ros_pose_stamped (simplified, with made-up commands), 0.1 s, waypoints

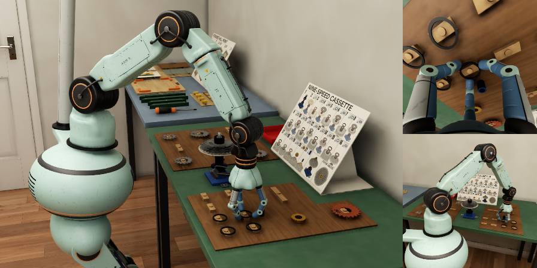R 292 -430 17, 0 1 -100, 94 34 0, 40, tips 0 -27 146, 23 14 146, -26 15 147. Base. Camera -362 -1550 718, 40 86 -33, 91 -42 -1
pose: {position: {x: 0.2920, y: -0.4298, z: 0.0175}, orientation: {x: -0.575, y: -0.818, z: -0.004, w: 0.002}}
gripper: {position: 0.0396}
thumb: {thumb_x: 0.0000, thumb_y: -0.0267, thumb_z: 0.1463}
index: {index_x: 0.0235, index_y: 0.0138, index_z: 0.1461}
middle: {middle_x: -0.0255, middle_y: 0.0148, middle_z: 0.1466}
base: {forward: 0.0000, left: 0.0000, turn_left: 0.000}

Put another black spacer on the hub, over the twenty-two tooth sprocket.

pose: {position: {x: 0.2928, y: -0.4279, z: 0.0477}, orientation: {x: -0.576, y: -0.817, z: -0.004, w: 0.002}}
gripper: {position: 0.0257}
thumb: {thumb_x: 0.0000, thumb_y: -0.0244, thumb_z: 0.1464}
index: {index_x: 0.0207, index_y: 0.0125, index_z: 0.1452}
middle: {middle_x: -0.0225, middle_y: 0.0130, middle_z: 0.1458}
base: {forward: 0.0006, left: 0.0002, turn_left: 0.001}
